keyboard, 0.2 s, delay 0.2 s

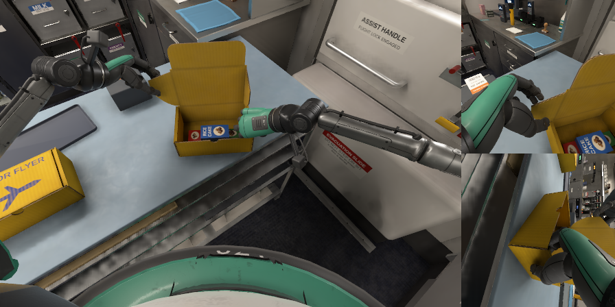R 54 517 412, -3 79 61, -99 4 -11, 3, tips 14 37 124, 24 56 125, 5 56 124, -10 43 56, -22 42 51. L -201 398 472, 64 76 10, 12 2 -99, 34, tips 15 -23 125, 24 -71 125, 7 -71 125, -10 -40 66, -21 -39 60. Base. Head 4 56. Camera 557, 0 84 54, 100 0 0

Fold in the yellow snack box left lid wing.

R> x3 L> x15 thumb 0 -1 0 index 0 3 0 middle 0 3 0
